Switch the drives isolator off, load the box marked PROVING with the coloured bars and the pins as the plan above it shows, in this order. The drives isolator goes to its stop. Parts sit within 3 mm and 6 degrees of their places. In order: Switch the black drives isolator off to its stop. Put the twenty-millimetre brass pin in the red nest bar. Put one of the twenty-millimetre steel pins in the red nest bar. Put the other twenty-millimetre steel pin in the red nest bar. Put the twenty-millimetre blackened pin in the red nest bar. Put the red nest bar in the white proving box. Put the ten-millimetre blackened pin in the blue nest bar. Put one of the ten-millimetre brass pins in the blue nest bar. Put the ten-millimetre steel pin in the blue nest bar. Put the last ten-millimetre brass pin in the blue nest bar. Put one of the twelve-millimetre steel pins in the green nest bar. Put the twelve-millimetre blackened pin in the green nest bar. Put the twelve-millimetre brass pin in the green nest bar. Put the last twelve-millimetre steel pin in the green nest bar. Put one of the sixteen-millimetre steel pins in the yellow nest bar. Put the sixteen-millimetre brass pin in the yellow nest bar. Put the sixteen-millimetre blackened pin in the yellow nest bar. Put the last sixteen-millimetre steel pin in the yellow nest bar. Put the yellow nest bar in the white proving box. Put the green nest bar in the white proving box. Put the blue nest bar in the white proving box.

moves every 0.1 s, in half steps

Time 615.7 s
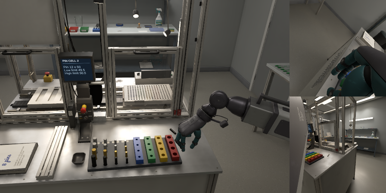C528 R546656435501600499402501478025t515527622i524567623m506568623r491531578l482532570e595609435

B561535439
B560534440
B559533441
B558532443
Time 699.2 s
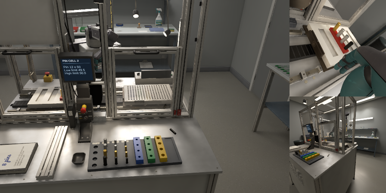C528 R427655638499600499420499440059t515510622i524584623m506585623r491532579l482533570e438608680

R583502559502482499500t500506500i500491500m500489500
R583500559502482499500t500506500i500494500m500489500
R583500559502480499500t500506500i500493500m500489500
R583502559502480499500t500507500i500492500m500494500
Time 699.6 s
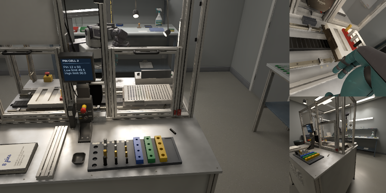C528 R447655652499600499431499428036t515519622i524572623m506569623r491532579l482533570e449608694

R583502559502482499500t500507500i500492500m500495500
R582500557502482499500t500508500
R582500557502482499500t500505500
R582502557502482499500t500506500
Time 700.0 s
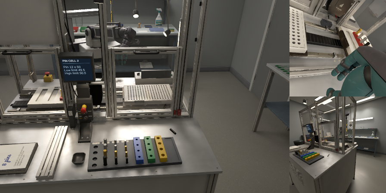C528 R465655665499600499441499419024t515527623i524566623m506566623r491532579l482533570e461609707

R574502551502484499500t500504499i500497500m500497499
R557500539502486499500i500499500m500500499
R536500525
R515500509502496499500i500501500m500501500
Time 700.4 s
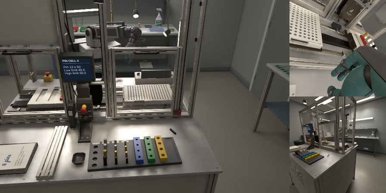C528 R476655673499600499448499415019t516530622i524564623m506565622r491532579l482533570e469609715

hold
hold
hold
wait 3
R499500496
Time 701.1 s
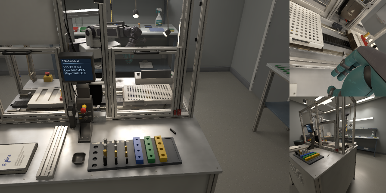C528 R476655673500600500448500414019t516530622i524565623m506565623r491532579l482533570e469609715

hold
hold
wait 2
B500504499
B501509497
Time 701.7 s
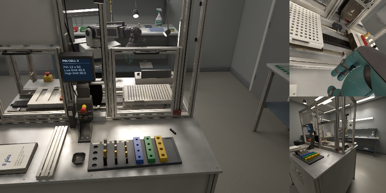C528 R476655673500600500448500414019t516530622i524565623m506565623r491532579l482533570e470609715

B501514495
B501518494
B502523492
B502527491
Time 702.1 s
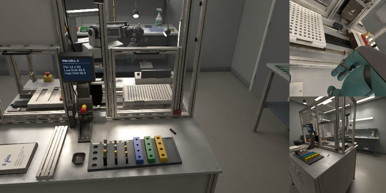C528 R481655675500600500447500415019t516530622i524565623m506565623r491532579l482533570e475609717

B502531489
B503535488
B503540487
B503544485
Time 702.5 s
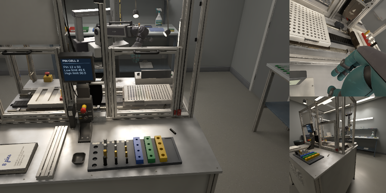C528 R490655678500600500444500417019t516530622i524565623m506565623r491532579l482533570e486609721

B504547484
B504550483
B504554481
B505557480
